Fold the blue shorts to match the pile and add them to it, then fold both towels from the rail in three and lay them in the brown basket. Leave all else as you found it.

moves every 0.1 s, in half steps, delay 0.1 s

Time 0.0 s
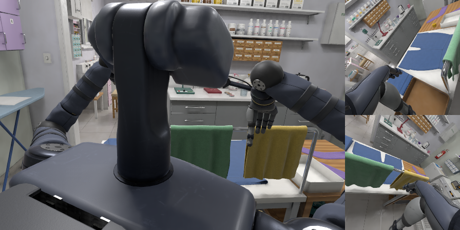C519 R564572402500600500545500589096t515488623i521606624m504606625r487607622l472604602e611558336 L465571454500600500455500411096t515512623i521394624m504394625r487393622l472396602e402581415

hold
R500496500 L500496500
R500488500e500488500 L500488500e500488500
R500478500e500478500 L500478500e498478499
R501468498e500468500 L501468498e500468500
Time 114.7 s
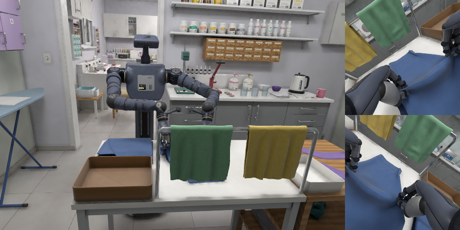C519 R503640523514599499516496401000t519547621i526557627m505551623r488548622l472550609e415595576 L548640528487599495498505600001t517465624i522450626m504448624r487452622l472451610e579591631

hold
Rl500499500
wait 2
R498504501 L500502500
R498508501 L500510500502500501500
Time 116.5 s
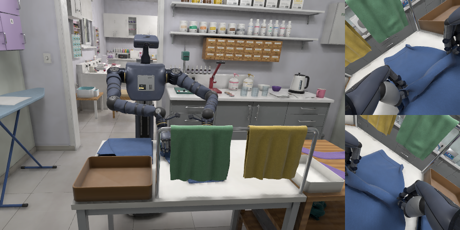C519 R502649523514599498516496401000t518547621i525557627m504550624r488548622l472549609e415598578 L548651527486599497498502600001t517465624i522450626m504448624r488453622l472451610e577595630

hold
Rt500514494i495485494m500501500r499506501l498505502
Rt497486504i498507501m500521504r498523504l495522503
Rt497458505i498532501m500541503r498542502l498542499
Rt498451504i499535500m500545502r499542499l501538496
Rt499458499i498529498r502527497l504527494
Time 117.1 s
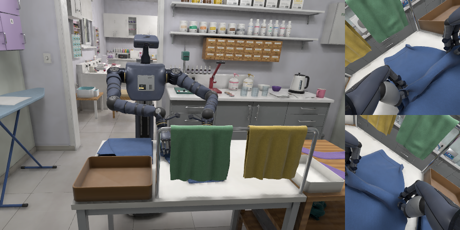C519 R502649523514599498516496401017t516535625i523566628m503569627r486569626l467570612e415598578 L548651528486599497497502600001t517465624i522450626m504448624r488453622l472451610e577595630

Ri498516497m500514498l503512495
Rt500492498r501507498l502507497
Rl501505498
hold
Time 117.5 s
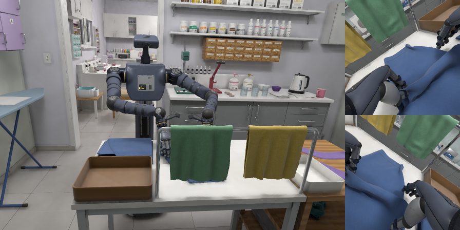C519 R502649523514599498516496401089t515495624i521598626m503599626r488597622l472596607e415598578 L548651527486599497497502600001t517465624i522450626m504448624r488453622l472451610e577595630

Rr500501500
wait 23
R504500499t500506501i500496500m501496500r500495500l500495502
R509502498t500506501i500490500m501490500r500490500
R513504499499500502500t500505500r500495500l500495502
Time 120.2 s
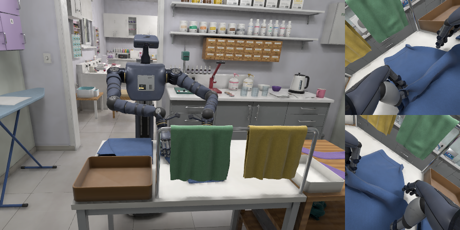C519 R502649523514599498516496401088t515495624i521598626m504599626r487599622l472597606e415598578 L548651527486599497497502600001t517465624i522450626m504448624r488453622l472451610e577595630

R515506500t500503500i500497500m500496500r500495500
R513508499i500499500m500498500e516492501
R509508498t500503500r500497500e511490499
R506508500t500505501i500498500m500498500e509490498
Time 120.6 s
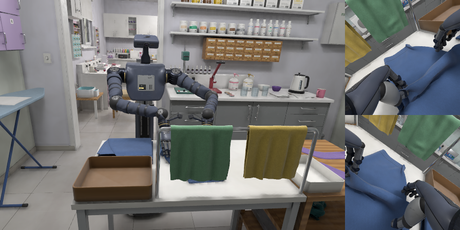C519 R505650522513599498516496401074t515501625i521590626m504591626r487591622l473590609e419598578 L549651528486599497497502600001t517465624i522450626m504448624r488453622l472451610e577595630

R502510501502500501500t500501500i500499500m500499500e504494499
R500510500t500505500i500498500m500498500e504498499
R500512500t500514499i500493500m500496499e502502501
R500512500t500498500i500501500m500500499
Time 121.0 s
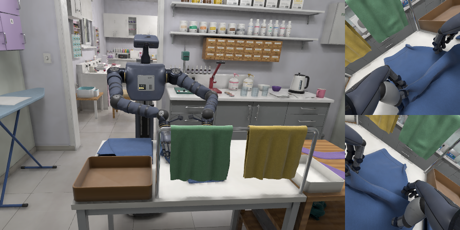C519 R506652522513599499516496401070t515504625i521589626m504589626r487590622l473590609e420596578 L548651528486599498497502600001t517465624i522450626m504448624r488453622l472451610e577595630

R498510499t500496500m500502500
hold
R500502500
Rt500499499
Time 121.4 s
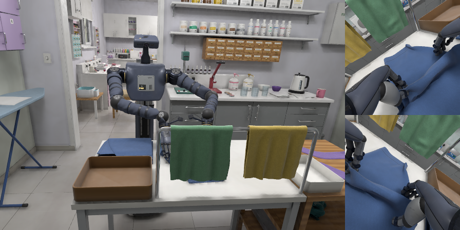C519 R506654522513599499516496401068t515506625i521589626m504589625r487590622l473590609e420597578 L548651527486599497497502600001t517465624i522450626m504448624r488453622l472451610e577595630

R500500500
hold
R500502500
R500504500
R500506500
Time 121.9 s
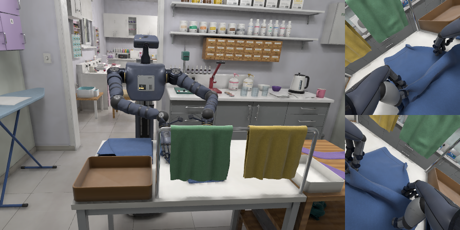C519 R506655522513599499516496401070t515504624i521589626m504589625r487590622l473590609e421597579 L548651527486599497497502600001t517465624i522450626m504448624r488453622l472451610e577595630

R502506501
R502508501
R500508500
R500508500
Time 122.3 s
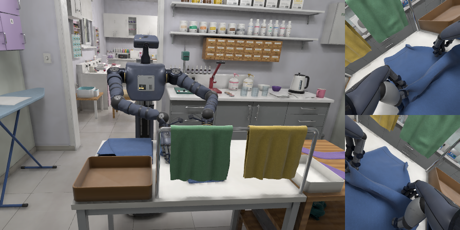C519 R506656522513599498516496401071t515504624i521589626m504589625r487590622l473590609e421598579 L548651528486599497497502600001t517465624i522450626m504448624r488453622l472451610e577595630

R502510501
L500502500
Rt500501501m499501500 L500502500502500501500
hold
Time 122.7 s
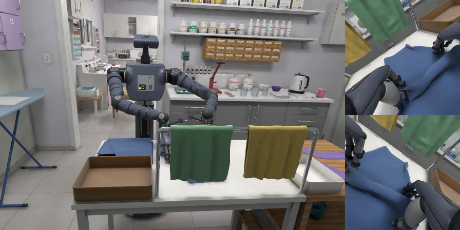C519 R506656522513599499516496401071t515504624i521589626m504589625r487590622l473590609e422598579 L548651528486599498497502600001t517465624i522450626m504448624r488453622l472451610e577595630

hold
Rt501501500
Rt501503500m500499500r500495500l500497500
Rt501508500i500498500m501498500
Rt501512500i500495500m501496500l500497500
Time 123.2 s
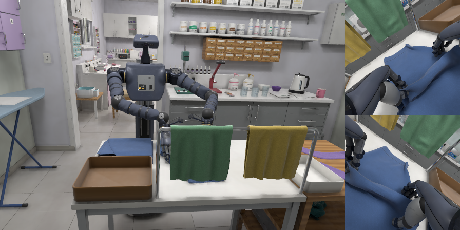C519 R506656522513599499517497401070t514504624i521589626m503589625r487589622l473589609e422598579 L548651528486599498497502600001t517465624i522450626m504448624r488453622l472451610e577595630

Rt501514500i500494500m500496500r500498500
Rt502524498i500489500m500492500r500497500l499501499 L501502498
Rt502532495i500485499m500489499r500496500l499500498
R498510499t502531493i500484497m500487498r500494500l499497498
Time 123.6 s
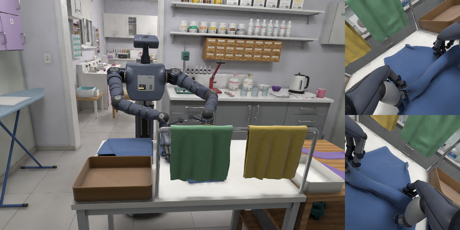C519 R506656522513599499517497401050t516518624i521581626m504585625r487584622l474582611e422598579 L548651528486599498497502600001t517465624i522450626m504448624r488453622l472451610e577595630

Rt502524493i500484497m500484498r500489500l499491498
R499508502t501515495i500487497m500484499r500488500l499490499
R499508502t501510497i500490498m500486499r500489500l500491500
R499510502t500509497i500491498m500489499r500491500l500492500
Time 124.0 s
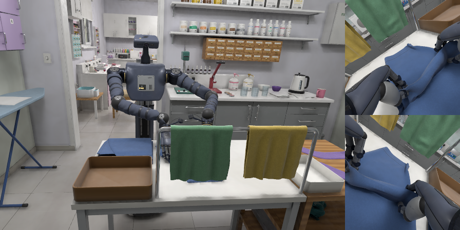C519 R506657522513599498517496401009t517543619i521564623m504570624r487572622l472573609e422598579 L548651528486599498497501600001t517465624i522450626m504448624r488453622l472451610e577595630

Rt501511496i500490498m500490499r500493500l500493500
Rt501512495m500492499r500494500
R499512502t501513495i499489498m500492499r500494499l500496500
Rt501514494i499488497m500492498r500494499l500496500
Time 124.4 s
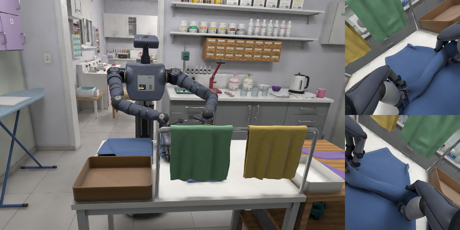C519 R506657522513599498517495402005t518543620i521563624m504564624r487565622l472565609e422598579 L548651528486599498497502600001t517465624i522450626m504448624r488453622l472451610e577595630

Rm500492498
R497512503t501516493i500487496m501491498r500495500l500497500
Rl500498500
Rt501517493l500498500
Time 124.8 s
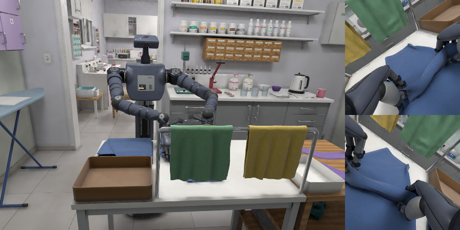C519 R506657522513599497517495402004t518543620i521562624m504562624r487561622l472561609e422598579 L548651528486599498497502600001t517465624i522450626m504448624r488453622l472451610e577595630

Ri499486495m500491497r500496499
Rt500518492l500498500
Ri499485495m500490497
Rr501496499
hold
Rt500519491
hold
Rl500499500
R497512503
hold
Ri499484494
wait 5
R498506501 L501494498e502490499
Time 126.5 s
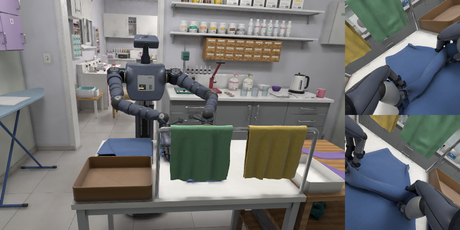C519 R506656522513599498517495402004t518543621i521562625m504561625r487559622l472558609e422598579 L548651528486599498497502600001t517465624i522450626m504448624r488453622l472451610e577595630

R498498501502502501500 L501486498498500499500
R498488501500502500500 L501478498
R498478501m501491497r500497500 L501470498498500499500
R496470501 L501466498496500499500
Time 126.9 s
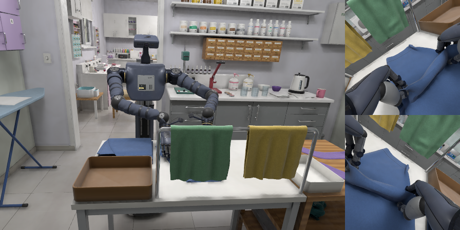C519 R506655522513599498516496401003t518543621i521562625m504560625r488558622l472558609e421598579 L549649527486599497497502600001t517465624i522450626m504448624r488453622l472451610e578593630

R498468501499500498500t501520491 L501466498
R498468499m500492497 L501468498498500499500
R498468499i499483494m500491496l501499500 L499468498
R498468501498500499500r500499499 L501468498498500501500
